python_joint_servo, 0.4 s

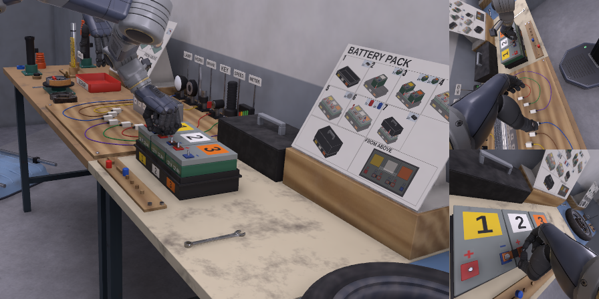R joints 21 70 -116 88 39 -87 131, 480 -126 104, 0 1 -100, 69 -73 0, 0, tips 17 36 106, 18 56 109, 6 45 63, -10 43 56, -22 42 50. L joints 68 67 -79 99 85 -88 -47, 420 270 251, -7 25 -97, -25 93 26, 85, tips 15 3 124, 21 -97 125, 4 -97 125, -12 -98 122, -27 -94 107. Torso joints 684. Base. Camera -91 -1344 534, 50 80 -32, 86 -51 6
right.servo_j([0.363, 1.227, -2.021, 1.535, 0.673, -1.522, 2.281])
right.gripper.move(0.000)
right.move_thumb(0.017, 0.036, 0.106)
right.move_index(0.018, 0.056, 0.109)
right.move_middle(0.006, 0.045, 0.063)
right.move_ring(-0.010, 0.043, 0.056)
right.move_little(-0.022, 0.042, 0.050)
left.servo_j([1.187, 1.177, -1.385, 1.728, 1.484, -1.541, -0.823])
left.gripper.move(0.085)
left.move_thumb(0.015, 0.003, 0.124)
left.move_index(0.021, -0.097, 0.125)
left.move_middle(0.004, -0.097, 0.125)
left.move_ring(-0.012, -0.098, 0.122)
left.move_little(-0.027, -0.094, 0.107)
torso.move(0.684)
base.move(0.000, 0.000, 0.000)

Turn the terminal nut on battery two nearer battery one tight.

right.servo_j([0.231, 1.168, -1.880, 1.324, 0.835, -1.715, 2.510])
right.move_thumb(0.018, 0.041, 0.104)
right.move_index(0.020, 0.048, 0.104)
right.move_ring(-0.010, 0.042, 0.056)
right.move_little(-0.021, 0.041, 0.051)
left.servo_j([1.188, 1.174, -1.387, 1.727, 1.481, -1.538, -0.824])
left.move_little(-0.028, -0.097, 0.106)
torso.move(0.686)
